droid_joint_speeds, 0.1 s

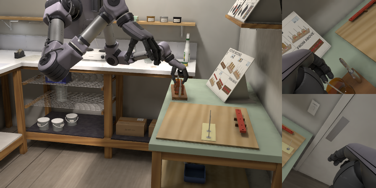R joints 25 47 128 47 -105 28, 483 -393 363, 0 0 -100, 100 0 0, 96, tips 15 -12 123, 26 105 124, 5 106 125, -16 106 122, -40 102 103. L joints -8 27 117 15 -68 19, 451 388 100, 4 2 -100, -99 -10 -5, 32, tips 15 -24 124, 23 -71 125, 5 -70 125, -11 -40 66, -27 -38 60. Torso joints 685. Base. Camera 859 -1478 571, -32 91 -28, 94 33 2

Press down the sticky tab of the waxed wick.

[0.00, 0.01, 0.00, 0.00, 0.00, 0.00, 0.00, 0.000, 0.000, 0.000, 0.000, 0.000, 0.000, 0.000, 0.000, 0.000, 0.000, 0.000, 0.000, 0.000, 0.000, 0.000, 0.05, 0.07, 0.08, 0.05, -0.12, 0.05, 0.67, 0.000, 0.000, 0.000, 0.000, 0.000, 0.000, 0.000, 0.000, 0.000, 0.000, 0.000, 0.000, 0.000, 0.000, 0.000, 0.000, 0.000, 0.000, 0.00]
